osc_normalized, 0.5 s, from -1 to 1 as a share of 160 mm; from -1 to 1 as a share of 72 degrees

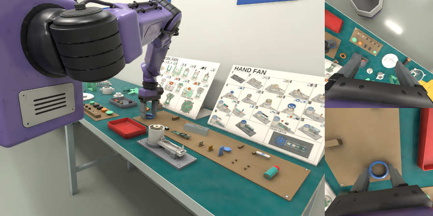R 594 -82 18, 0 0 -100, -92 38 0, 53. L 510 280 329, 0 0 -100, 0 100 0, 94. Base. Camera -196 -498 342, 87 38 -31, 42 -90 6

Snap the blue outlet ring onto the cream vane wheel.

[-0.095, -0.066, 0.141, 0.000, 0.000, 0.000, 0.12, 0.000, 0.000, 0.000, 0.000, 0.000, 0.000, -1.00, 0.000, 0.000, 0.000]
